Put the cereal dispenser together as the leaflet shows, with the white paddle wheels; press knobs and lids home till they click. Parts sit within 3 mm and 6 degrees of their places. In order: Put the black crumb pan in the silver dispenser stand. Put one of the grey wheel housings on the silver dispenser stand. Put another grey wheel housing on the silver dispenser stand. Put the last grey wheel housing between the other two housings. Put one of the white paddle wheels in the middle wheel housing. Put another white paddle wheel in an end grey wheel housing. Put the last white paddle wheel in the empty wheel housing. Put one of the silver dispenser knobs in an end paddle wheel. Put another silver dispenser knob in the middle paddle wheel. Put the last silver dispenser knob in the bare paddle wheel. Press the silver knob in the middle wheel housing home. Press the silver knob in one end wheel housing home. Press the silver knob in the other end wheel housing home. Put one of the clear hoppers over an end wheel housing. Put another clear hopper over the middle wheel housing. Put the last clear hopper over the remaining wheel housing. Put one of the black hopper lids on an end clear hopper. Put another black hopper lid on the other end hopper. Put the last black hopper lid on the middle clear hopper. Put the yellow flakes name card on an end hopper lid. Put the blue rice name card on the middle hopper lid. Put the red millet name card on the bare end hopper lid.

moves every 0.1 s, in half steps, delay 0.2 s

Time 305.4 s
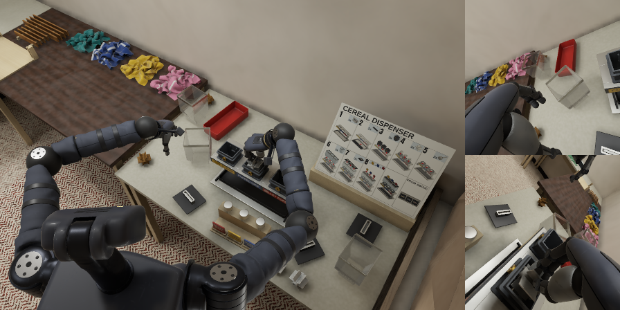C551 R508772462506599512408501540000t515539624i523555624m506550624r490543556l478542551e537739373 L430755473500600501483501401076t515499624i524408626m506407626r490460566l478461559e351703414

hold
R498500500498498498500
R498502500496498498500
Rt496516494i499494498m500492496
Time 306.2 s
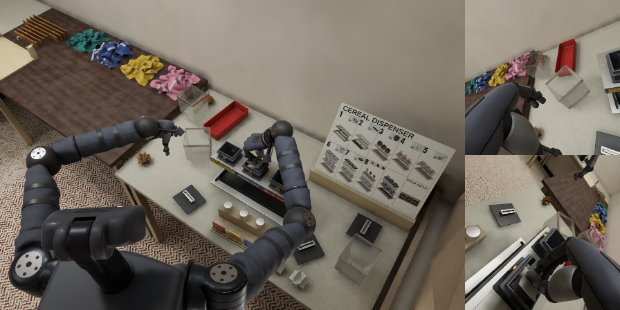C551 R508772462509599508408505539000t515539624i523555625m507551625r490543556l478542551e536738376 L430755473500600501483501401076t515499624i524408626m506407626r490460566l478461559e351703414

R498500500498500498500
R498502500498498498500
R500504500498498500500
R500508500498500500500
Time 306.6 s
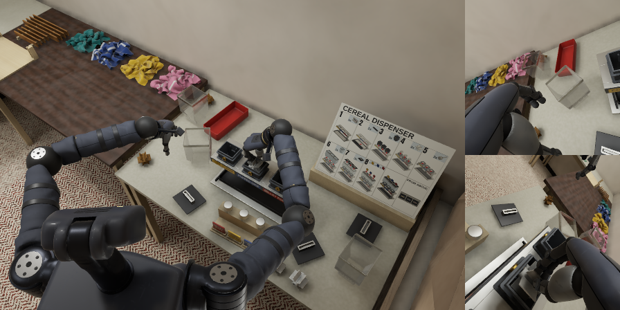C551 R508772462510599506408507538000t515540624i523555625m507551625r490543556l478542551e535737377 L430755473500600501483501401076t515499624i524408626m506407626r490460566l478461559e351703414

R500510500
R500510500i499495498m498492496
R500510500
R498510498
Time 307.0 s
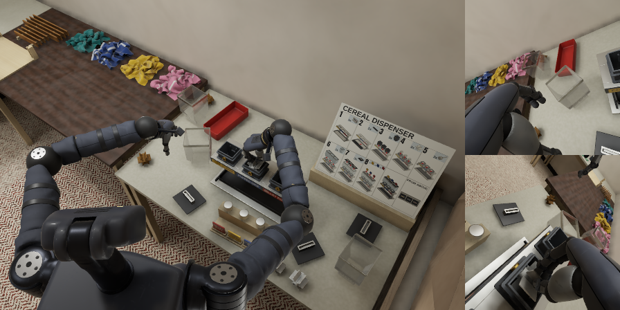C551 R508774462510599505408507538000t514540624i523555625m507551625r490543556l478542551e534738377 L430755473500600501483501401076t515499624i524408626m506407626r490460566l478461559e351703414

R498512498m499491495
R500512500
R502510500
R500508500
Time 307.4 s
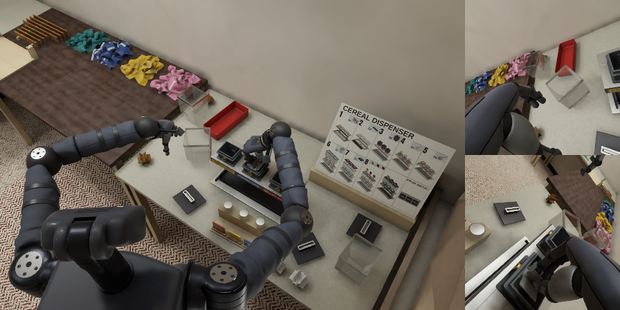C551 R508777462510599505408507538000t514540624i523555625m506551625r490543556l478542551e534739377 L430755473500600501483501401076t515499624i524408626m506407626r490460566l478461559e351703414

hold
hold
hold
R502504498t499508497i500497499m500495497
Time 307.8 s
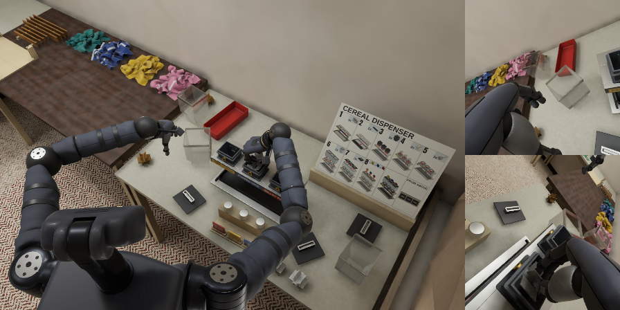C551 R508777462510599505408507538000t514540624i523555625m506551625r490543556l478542551e534739377 L429755473500600501483501401076t515499624i524408626m506407626r490460566l478461559e351703414

Rt500499500i500499500m500499500
Rt500498500i500502500m500501500
R502502498t499498500i500503500m500503500
R502500498t500497500i500504500m500504500
Rt500494500i500507500m500510500r500499502l500499501
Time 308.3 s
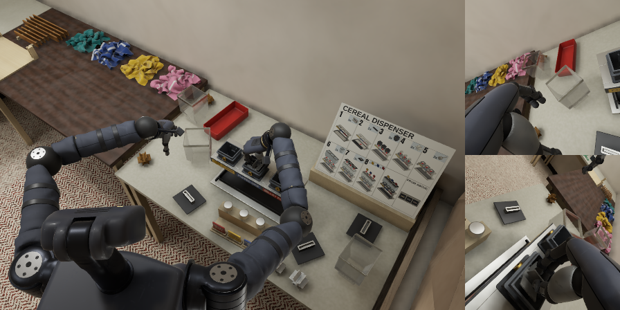C551 R508777462510599505408507538003t514537624i523557625m506553625r490543556l478542551e534739377 L429755473500600501483501401076t515499624i524408626m506407626r490460566l478461559e351703414

Ri500505500r500500504l501497503
Ri501502501r500499504l500499504
Rt501499500r500497504l501499506
Rr500497504l501499505
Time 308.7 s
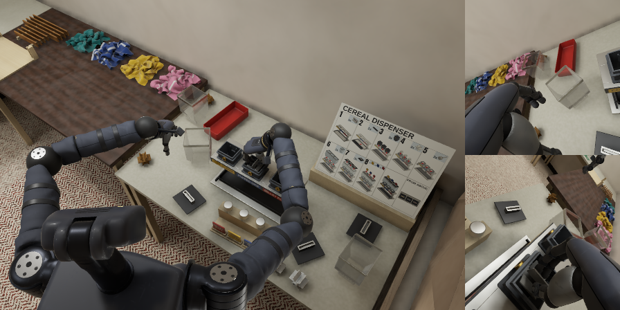C551 R508777462510599505408507538015t514532624i523563625m506561625r490543559l478540553e534739377 L430755473500600501483501401076t515499624i524408626m506407626r490460566l478461559e351703414

Rm500502501r500499504l501499504
Rt500499500i500501500m500504501r500501503
R498486500t500495500i500504500m500508501r500500502
R498466500m500509501r500500502l500500501
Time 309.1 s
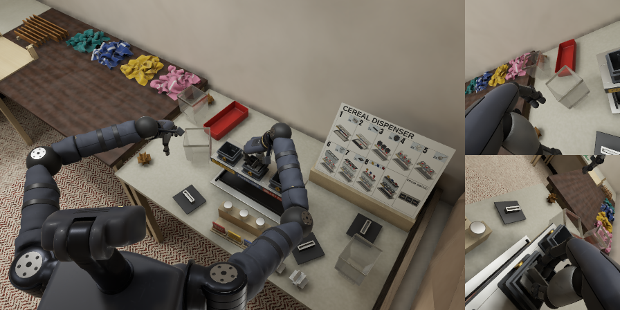C551 R508777462510599505408507538017t515531624i524563626m506562625r490541564l479539559e534739377 L430755473500600501483501401076t515499624i524408626m506407626r490460566l478461559e351703414

R500446496m500504500
R502438490m500499500
R503452472496504496500
R505476452494508494500
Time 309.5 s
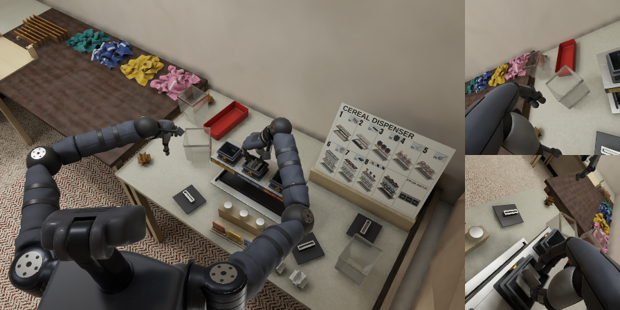C551 R508766460510599505408508538025t515527624i524566626m506568626r490540566l478539560e535736377 L429755473500600501483501401076t515499624i524408626m506407626r490460566l478461559e351703414

R508506428492510492500
R510526410490512490500e552514433
R510540400488514488500
R508546400486514488500
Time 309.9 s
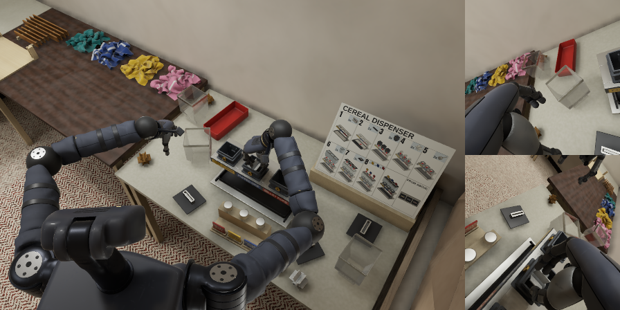C551 R510768444518598498412517545025t515527624i524566626m506567626r490540566l478539560e544737367 L430755473500600501483500401076t515499624i524408626m506407626r490460566l478461559e351703414

R508550402486512488500
R508550404488512488500
R510550404488512488500
R510552404488512488500
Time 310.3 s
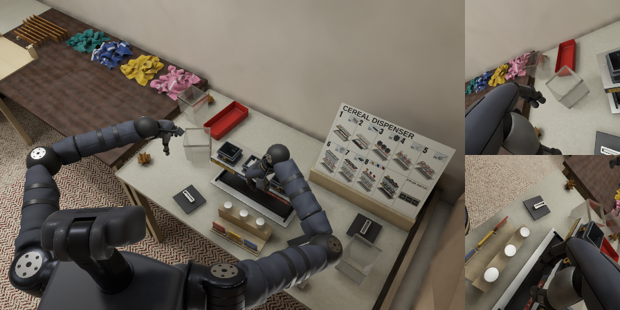C551 R512778422526596487419529551025t515527624i524566626m506567626r490540566l478539560e553739351 L430755473500600501483500401076t515499624i524408626m506407626r490460566l478461559e351703414

R510554404486512488500
R510554406486512488500
R510558408488510488500
R512562410490510490500
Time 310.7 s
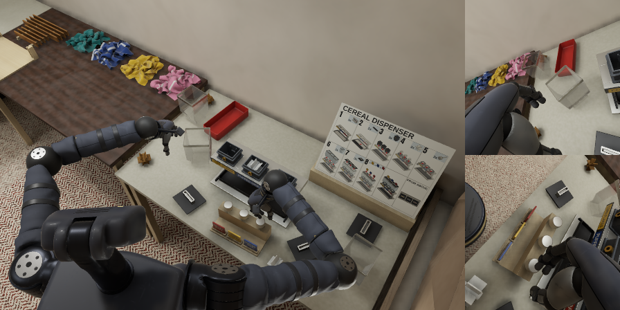C551 R515790401534591476427541555025t515527624i524566626m506567626r490540566l478539560e559737336 L430755473500600501483501401076t515499624i524408626m506407626r490460566l478461559e351703414

R514570420490508492500
R515576434492506492500
R513572456494504494500
R512558478
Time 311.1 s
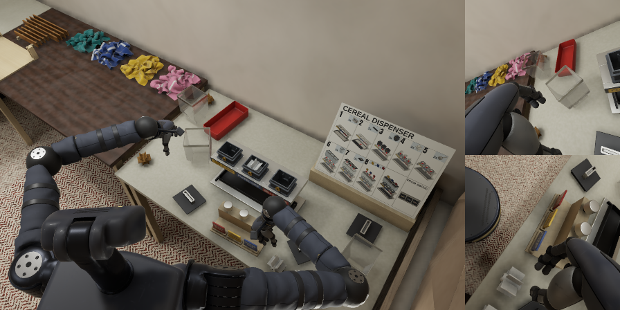C551 R518803386538587469433549556025t515527624i524566626m506567626r490540566l478539560e561734326 L430755472500600501483501401076t515499624i524408626m506407626r490460566l478461559e351703414

R508534492
R502514498
hold
hold
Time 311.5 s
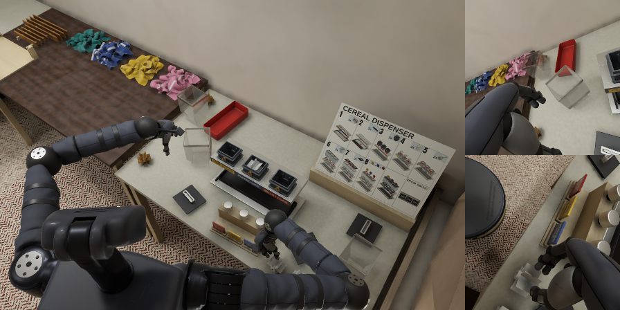C551 R520812383538587468434550555025t515527624i524566626m506567626r490540566l478539560e561736324 L430755473500600501483501401076t515499624i524408626m506407626r490460566l478461559e351703414

R500498500
hold
hold
R500498500
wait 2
R502510500t500502500i500497500m500497500
R506520498500502500500t500505500i500494500m500494500
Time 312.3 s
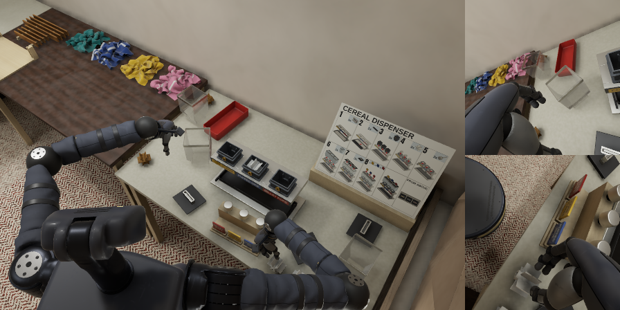C551 R520811383538587468434550555025t515527624i524566626m506567626r490540566l478539560e561736324 L430755473500600501483501401076t515499624i524408626m506407626r490460566l478461559e351703414

R506526496t500505500i500493499m500494499
R504528496t500505500i500493499m500494499
R504528496t500504500i500494500m500494500
R504524496t500504500
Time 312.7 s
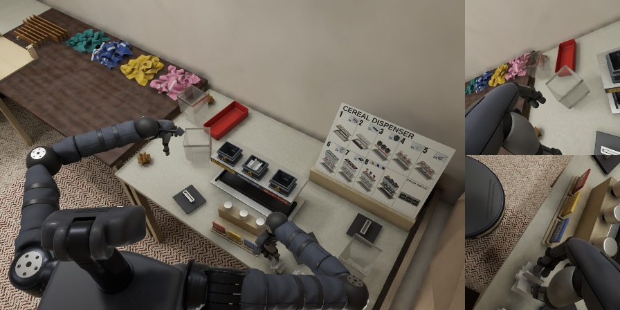C551 R521816383538587467434550556013t515532624i524559625m506560625r490540566l478539560e560737324 L430755473500600501483501401076t515499624i524408626m506407626r490460566l478461559e351703414

R504514498t500504500i500495500m500495500
R502504498t500505500i500494500m500494500
Rt500505500m500495500
Rt500502500i499498500m500499500
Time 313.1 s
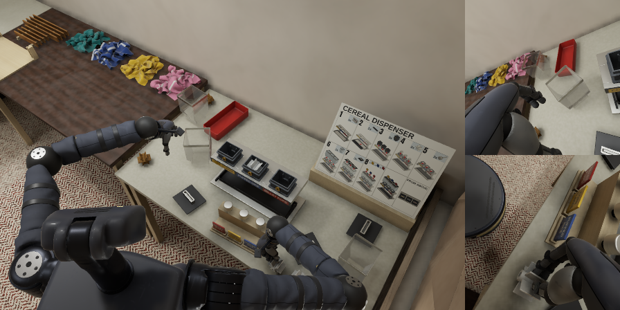C551 R521820382538587467434550556001t515537625i524553626m506553626r490540566l478539560e560738324 L430755473500600501483501401076t515499624i524408626m506407626r490460566l478461559e351703414

Rt501507497i498496498m500497498r500500499l501500499
Rt501514495i498493497m499494496r500500497l501500497
Rt502518493i498492496m499492495
Rr500500497l501500497
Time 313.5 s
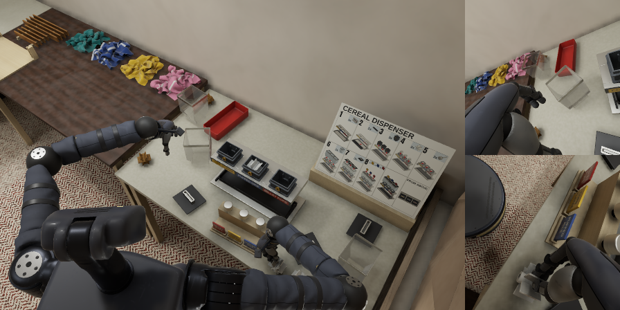C551 R521820382538587467434550556000t515538624i524551626m506552625r490540564l479539558e560738324 L430755473500600501483501401076t515499624i524408626m506407626r490460566l478461559e351703414

Ri498491497m499492496r500500497l501500497
hold
Rr500500497l500500498
Ri497491496m500492496l500500498
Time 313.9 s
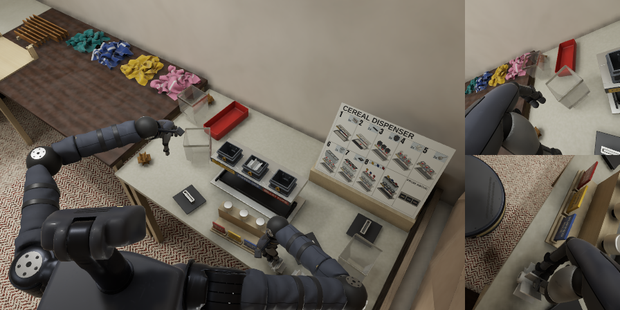C551 R521820382538587468434550556000t515539624i524551626m505552625r490540561l479539555e560738324 L430755473500600501483501401076t515499624i524408626m506407626r490460566l478461559e351703414

R500496500r500501497l500500498
R500478500
R498456502r500501498l500501499
R494430516502500502500
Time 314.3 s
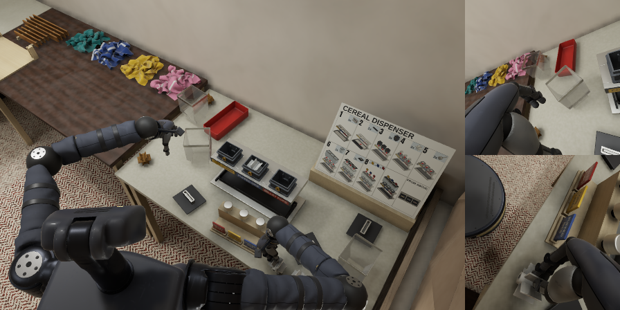C551 R521818382538587468434550556000t515539624i524551626m506552625r490541558l479539553e561737323 L430755473500600501483501401076t515499624i524408626m506407626r490460566l478461559e351703414

R487414532506500504500
R479410550508500506500r499501499l500501499
R473416565508500508500
R468422577510500510500e489514552
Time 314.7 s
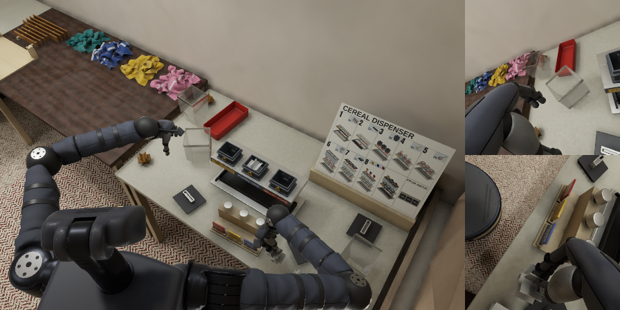C551 R519801389536589471433546558000t515539624i524551626m506552625r490541557l478540552e562733325 L430755473500600501483501401076t515499624i524408626m506407626r490460566l478461559e351703414

R468428581510500510500r500502499l500501499
R466432583512500510500
R464436583512500510500
R462440585512500510500
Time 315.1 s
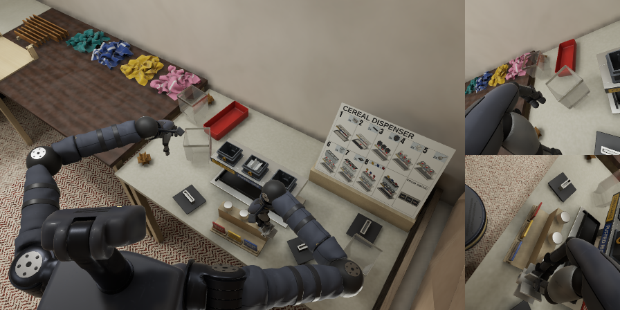C551 R512785406529593478429536561000t515539624i524551626m506552625r490543556l478542551e558737338 L430755473500600501483501401076t515499624i524408626m506407626r490460566l478461559e351703414

R462442587512500510500
R460444589512498510500
R460444589512498510500
R462448591514498510500
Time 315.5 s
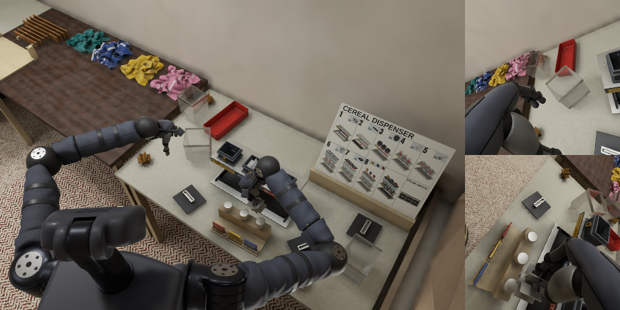C551 R502771428520597487426524563000t515539624i524551626m506552625r490543556l478542550e551740353 L430755473500600501483501401076t515499624i524408626m506407626r490460566l478461559e351703414

R462450591514500510500
R462454593514500510500
R464458595514498510500
R466464599514498510500
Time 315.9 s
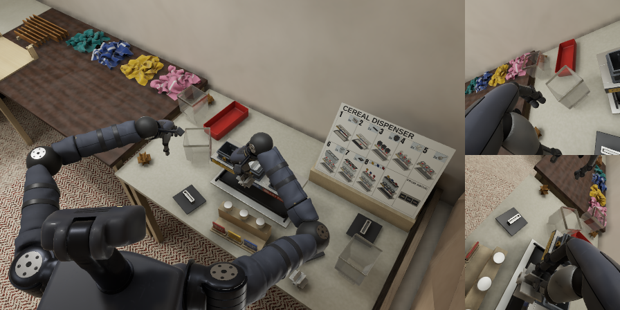C551 R494761448513599496424512564000t515539624i524551626m506552625r490543556l478542550e541739369 L430755473500600501483501401076t515499624i524408626m506407626r490460566l478461559e351703414

R466472601514498510500
R468484601514498510500
R472496597514498510500
R478514578512498508500
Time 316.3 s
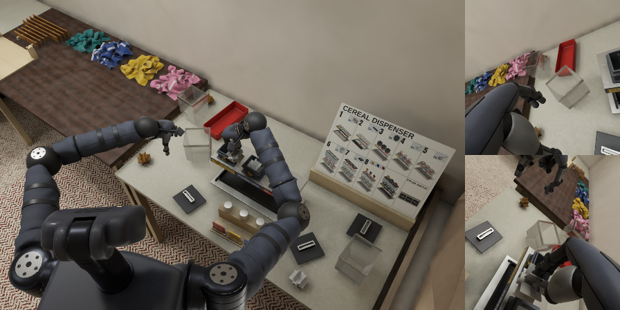C551 R487756468506600504423502564000t515539624i524551626m506552625r490543556l478542550e528735383 L430755473500600501483501401076t515499624i524408626m506407626r490460566l478461559e351703414

R485532554508498504500
R493544528506500502500
R500546510
R502532500
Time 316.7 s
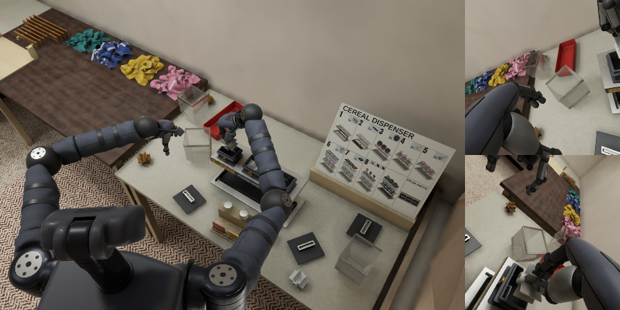C551 R483763481501600510422495563000t515539624i524551626m506552625r490543556l478542550e519734389 L429755473500600501483501401076t515499624i524408626m506407626r490460566l478461559e351703414

hold
R500500500
hold
hold
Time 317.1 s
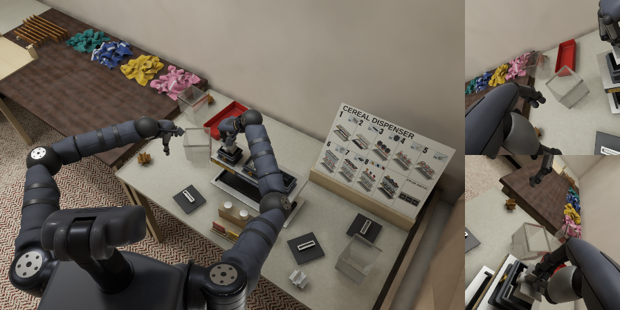C551 R483766481501599510422494563000t515539624i524551626m506552625r490543556l478542550e519736388 L430755473500600501483501401076t515499624i524408626m506407626r490460566l478461559e351703414

R500504498502502500500
R500506498502504500500
R500510500
R500510500
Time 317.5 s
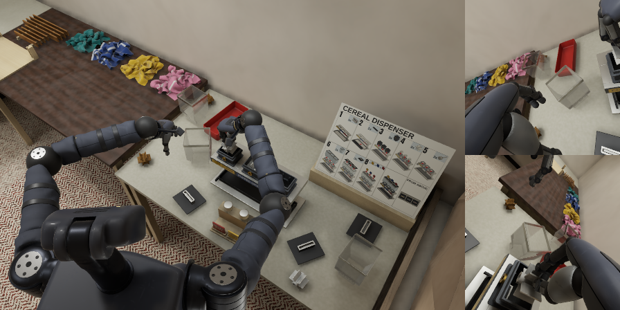C551 R483766481501599511423494564000t515539624i524551626m506552625r490543556l478542550e520737387 L430755473500600501483501401076t515499624i524408626m506407626r490460566l478461559e351703414

R498510500
R498508498
R498506496
R498504494
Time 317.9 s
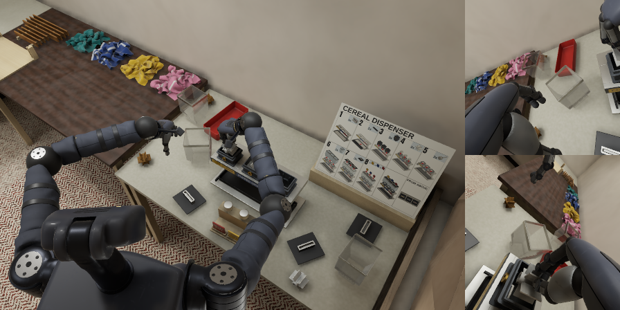C551 R483768481501599511423494564000t515539624i524551626m506552625r490543556l478542550e519738387 L430755473500600501483501401076t515499624i524408626m506407626r490460566l478461559e351703414

R498504496
R498504498
R500504500
R500504502
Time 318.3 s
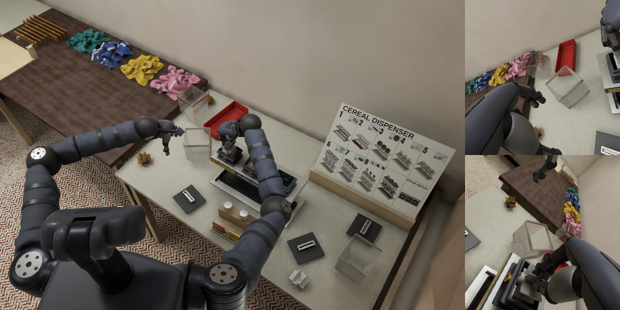C551 R483770480501599511423494564000t515539624i524551626m506552625r490543556l478542550e520739386 L430755473500600501483501401076t515499624i524408626m506407626r490460566l478461559e351703414

R502504504494500506500
R506504506486500512500
R506504508486500512500
R504506506488500510500
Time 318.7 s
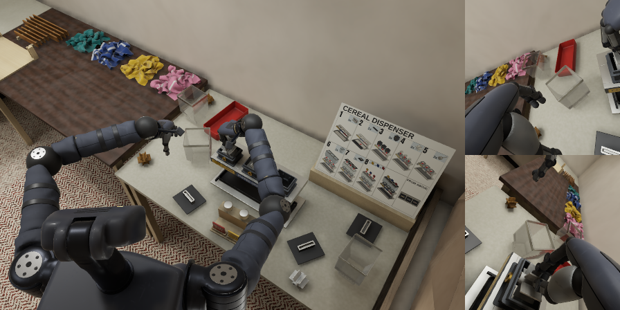C551 R483771480497600506424494564000t515539624i524551626m506552625r490543556l478542550e518738388 L430755473500600501483501401076t515499624i524408626m506407626r490460566l478461559e351703414

R502506502
R502508500
R500510500
R500512500
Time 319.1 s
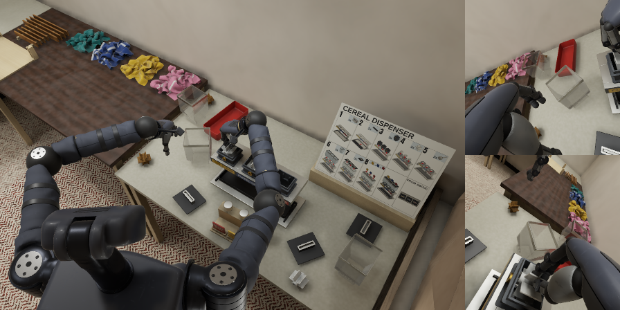C551 R483772481493600501424494565000t515539624i524551626m506552625r490543556l478542550e515736390 L430755473500600501483501401076t515499624i524408626m506407626r490460566l478461559e351703414

R500512500
R500512500
R500512498
R500510498
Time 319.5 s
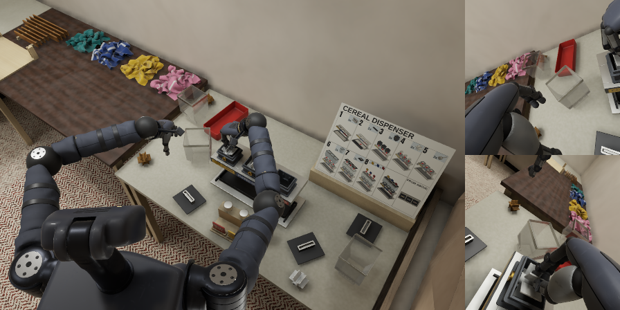C551 R483775481493600501424494565000t515539624i524551626m506552625r490543556l478542550e515737390 L430755473500600501483501401076t515499624i524408626m506407626r490460566l478461559e351703414

R500510500
R500510500
hold
hold
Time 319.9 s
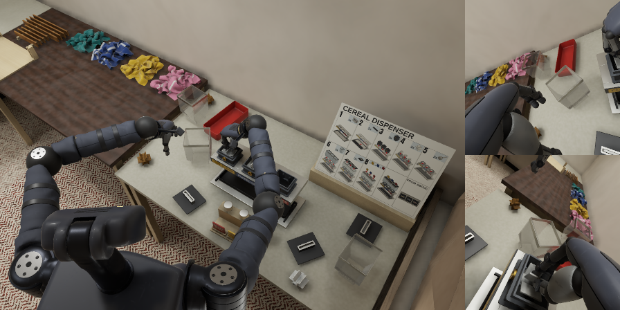C551 R483777481493600501424494565000t515539624i524551626m506552625r490543556l478542550e514738390 L430755473500600501483501401076t515499624i524408626m506407626r490460566l478461559e351703414

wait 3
R500502500
hold
hold
R500504500t501509497i499496498m500496498
Rt501500500i500499500m500499500
Rt500498500i500501500m500502500
R500500498t500497500i500503500m500503500
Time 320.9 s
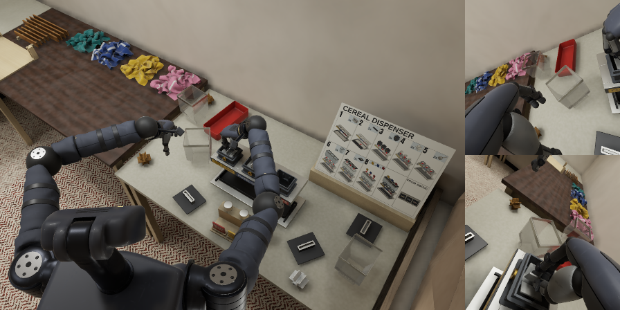C551 R483777481493600501424494565000t515538624i524551626m506552625r490543556l478542550e514738390 L430755473500600501483501401076t515499624i524408626m506407626r490460566l478461559e351703414

Rt500497500i500504500m500504500
Rt500493500i500511500m500508500r500499502l500499501
Rt500496500i500509500r500496504l501498505
Rr500499505l500499504
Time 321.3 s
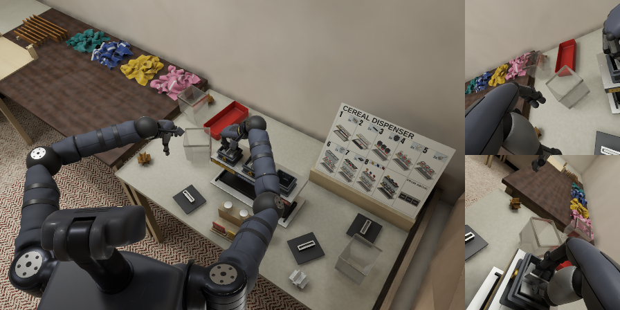C551 R484778481493600501424494565009t515533624i524557626m506557625r490543556l478542551e514738389 L430755473500600501483501401076t515499624i524408626m506407626r490460566l478461559e351703414

Rr500499503l501498504
Rr500501504l501499504
R500488500t500496500i500504500m500505500l501499504
R500468500r500501503
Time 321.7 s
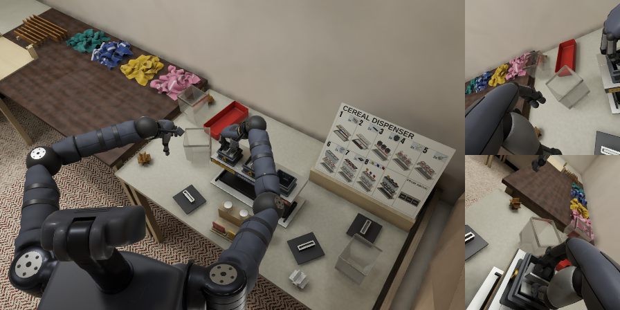C551 R483777481493600501424494565016t515531624i524563626m506562625r490541561l478539556e514738389 L430755473500600501483501401076t515499624i524408626m506407626r490460566l478461559e351703414

R502450498r500500502l500500502e514476504
R504440490498500500500
R513448472494502498500r500499501
R525468449490504498500r500499501
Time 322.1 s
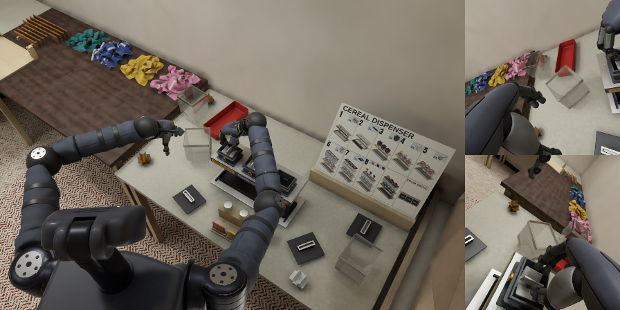C551 R484770481493600501424494565024t515527624i524567626m506567625r490541565l479539559e517735390 L430755473500600501483501401076t515499624i524408626m506407626r490460566l478461559e351703414

R538492427488504498500
R546506413484504496500
R550518405482504496500
R548524403482504496500
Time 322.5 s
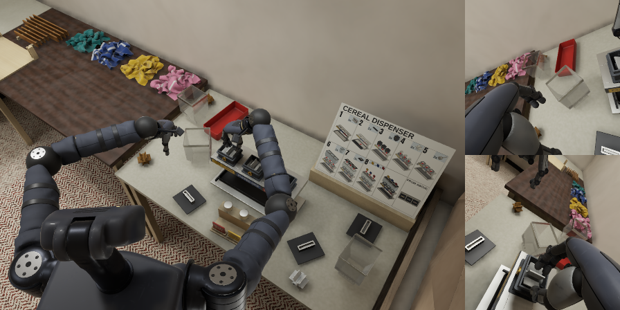C551 R491765466496600492426502567025t515527624i524567626m506567625r490540566l478539560e529738381 L430755473500600501483501401076t515499624i524408626m506407626r490460566l478461559e351703414

R548528403482502496500
R548532405482502496500
R550534405482504496500e554506429
R550534407482504496500e552498429
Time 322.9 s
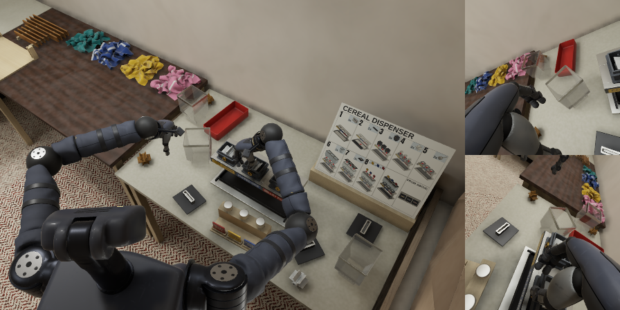C551 R502771445499598480428513568025t515527624i524567626m506567625r490540566l478539560e541742367 L430755473500600501483501401076t515499624i524408626m506407626r490460566l478461559e351703414

R550536407482504496500
R550538407482502496500
R550538409482502496500
R550538409482502496500
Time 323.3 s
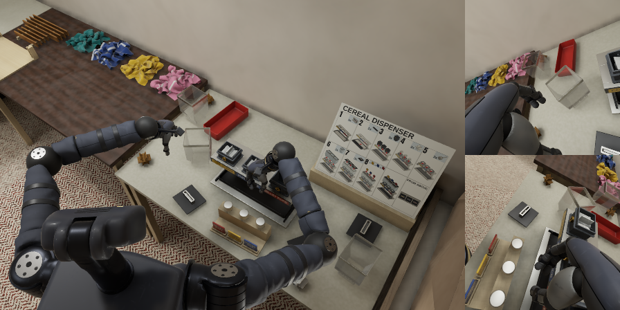C551 R513778424502595468431524568025t515527624i524567626m506567625r490540566l478539560e552742351 L430755473500600501483500401076t515499624i524408626m506407626r490460566l478461559e351703414

R550538409482504494500
R550538409482504494500
R548540409482502496500
R548544411484502496500
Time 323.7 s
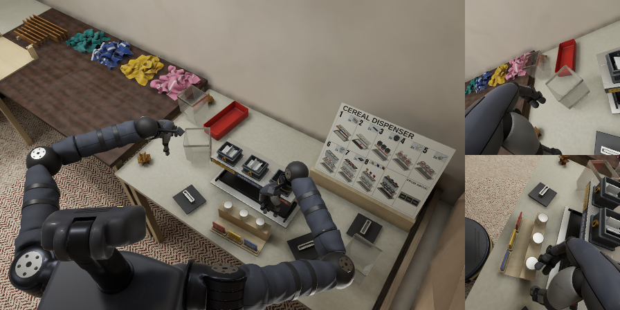C551 R524786404505590456433536566025t515527624i524567626m506567625r490540566l478539560e559738335 L430755473500600501483501401076t515499624i524408626m506407626r490460566l478461559e351703414

R548546411484502496500
R546548413484502496500
R542556417486502496500
R536566425488502496500
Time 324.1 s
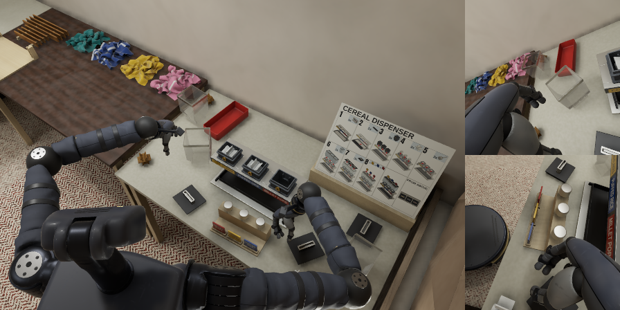C551 R533795387507585447435544562025t515527624i524567626m506567625r490540566l478539560e563729322 L430755473500600501483501401076t515499624i524408626m506407626r490460566l478461559e351703414

R525566443492500498500
R513556464
R504538484
R500518494
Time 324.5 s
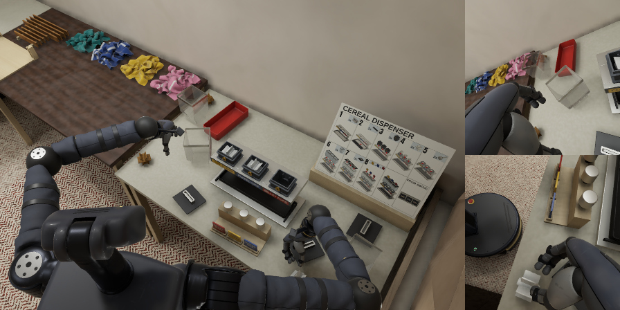C551 R540809372508580441437550559025t515527624i524567626m506567625r490540566l478539560e564726317 L430755473500600501483501401076t515499624i524408626m506407626r490460566l478461559e351703414

hold
hold
hold
hold
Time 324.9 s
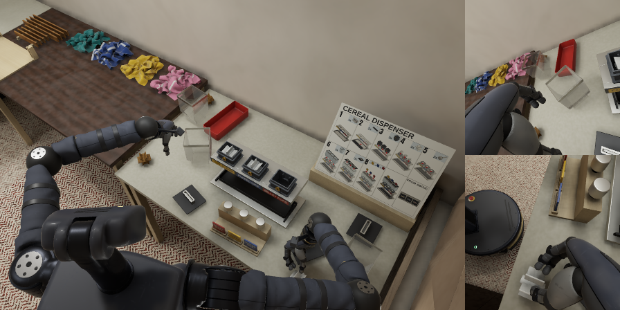C551 R540811371508580441437550559025t515527624i524567626m506567625r490540566l478539560e564727317 L430755473500600501483501401076t515499624i524408626m506407626r490460566l478461559e351703414

R500514496t500504500i500495500m500496500
R502530492t500505500i500494500m500495500
R502536488i499494500m500495500
R502534490t500504500i499494500m500495500
R500522492t500504500i500494500m500495500
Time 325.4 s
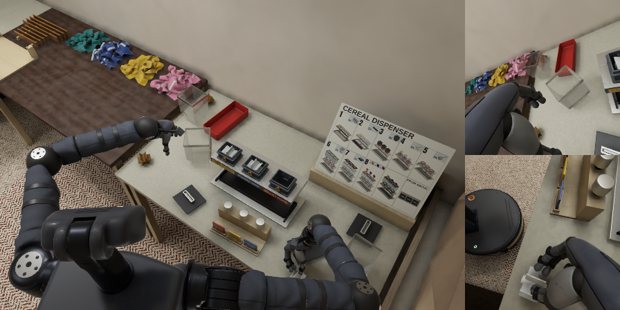C551 R540816370508580441437550559017t515531624i524562626m506563625r490540566l478539560e563729317 L430755473500600501483501401076t515499624i524408626m506407626r490460566l478461559e351703414

Rt500504500i500494500m500495500
Rt500504500i500493499m500495500
Rt500504500m500495500
Rt500504500m500495500
